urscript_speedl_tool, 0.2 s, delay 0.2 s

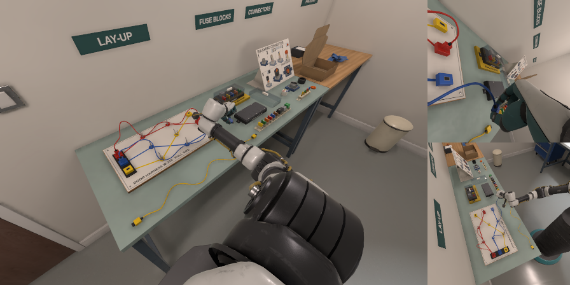R 79 542 687, 42 89 16, 8 -21 97, 5, tips 17 34 124, 16 62 125, 6 45 62, -10 42 56, -22 42 51. Base. Head -52 45. Camera 680, 0 72 70, 100 0 0

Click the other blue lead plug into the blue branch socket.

speedl(in_tool([0.044, 0.011, -0.032, 0.13, 0.64, 0.74]), a=5)
rq_move(255)
set_thumb([-0.007, -0.004, 0.000])
set_index([0.000, 0.000, 0.000])
set_middle([0.000, 0.000, 0.000])
set_ring([-0.001, 0.006, -0.002])
set_little([0.000, 0.000, 0.000])
set_base([0.000, 0.000, 0.00])
set_head([0.00, 0.00])
